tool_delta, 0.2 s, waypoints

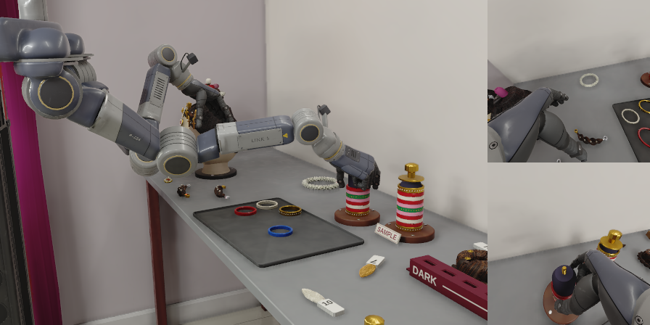R 278 355 1270, 13 84 53, 97 0 -25, 44, tips 15 6 125, 15 87 126, 6 44 73, -10 41 64, -22 40 57. L -93 227 1547, 22 94 -26, -75 0 -66, 96, tips 15 12 123, 21 -106 124, 4 -106 125, -13 -107 122, -28 -104 102. Base. Camera 1209, -1 22 97, 100 3 0

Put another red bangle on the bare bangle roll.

R500500500500500500499t500500500i500500500m500500502r500499502l500499501 L500500500 B500500500
